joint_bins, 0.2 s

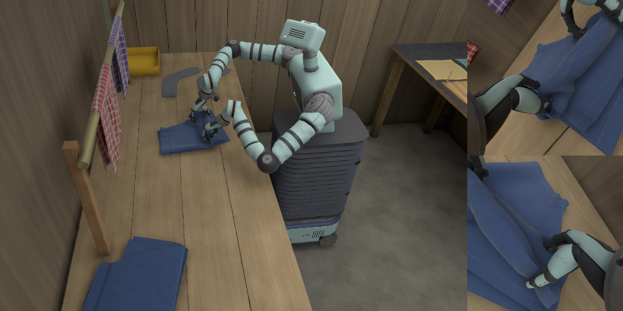R joints 97 47 -80 93 95 -83 87, 578 -73 831, -26 -4 -97, 96 14 -26, 69, tips 12 -2 105, 18 79 106, 3 79 105. L joints 61 40 -40 115 72 -115 94, 544 100 834, -1 0 -100, -99 12 1, 0, tips 19 -47 98, 18 -60 105, 1 -50 106. Torso joints 149. Base. Camera 651 1430 1893, -12 -75 -66, -99 13 4

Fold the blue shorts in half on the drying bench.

128 127 128 125 128 129 126 195 128 129 128 128 125 128 128 125 128 128 128 128 128 128 128 128 0 128 128 128 128 128 128 128 128 128 128 128 128 128
